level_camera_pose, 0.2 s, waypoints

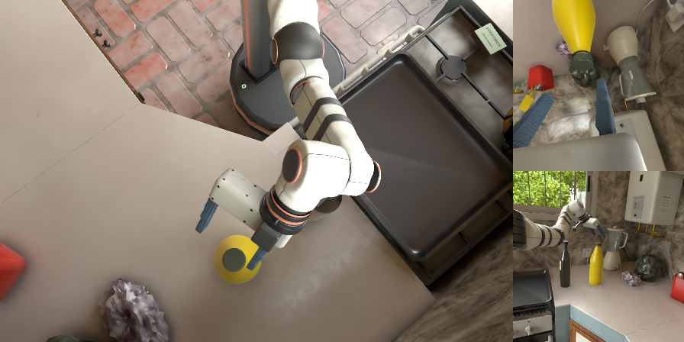R -9 681 -5, -38 76 -54, 82 0 -58, 87. Camera 1030, 0 98 19, 100 0 0
R498670249462576446582500442087

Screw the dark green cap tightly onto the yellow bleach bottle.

R500664252462576447582500442096
